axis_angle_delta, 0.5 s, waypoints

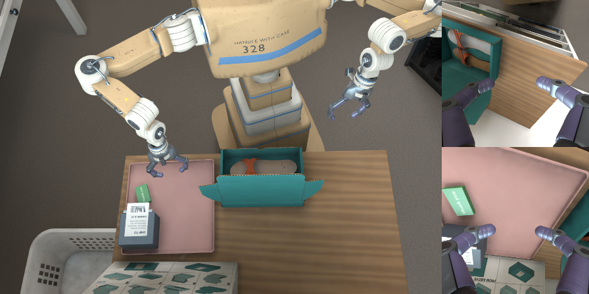R 353 -446 854, 23 0 -97, 8 100 2, 55, tips 0 -36 135, 0 36 135. L 389 134 955, 16 -34 -93, 3 94 -34, 58, tips 0 38 136, 0 -38 138. Base. Camera 938 -287 2155, -43 2 -90, 27 96 -11

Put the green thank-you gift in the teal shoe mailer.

right position: 1.1 -13.3 -3.8; rotation: -0.14 -0.72 0.68 9.6; thumb: 0.0 0.0 0.0; index: 0.0 0.0 0.0
left position: 0.0 0.0 0.0; rotation: 0.92 0.00 0.39 0.1; gripper: 5.8; thumb: 0.0 -0.1 0.0; index: 0.0 0.0 0.0
base: 0.0 0.0 0.0
